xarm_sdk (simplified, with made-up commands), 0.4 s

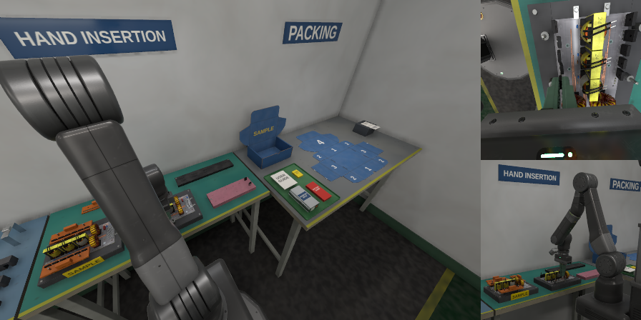R 419 -4 75, 0 0 -100, 100 -1 0, 4. Base. Camera -95 -45 701, 67 -41 -62, -52 -85 0
arm.set_servo_cartesian([418.5, -3.6, 75.1, -179.9, -0.1, 89.5])
arm.set_gripper_position(29)
base.move(0.0, 0.0, 0.0)

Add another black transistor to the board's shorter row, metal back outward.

arm.set_servo_cartesian([419.2, -5.0, 73.4, -180.0, -0.1, 89.4])
arm.set_gripper_position(4)
base.move(-0.2, -0.2, 0.0)
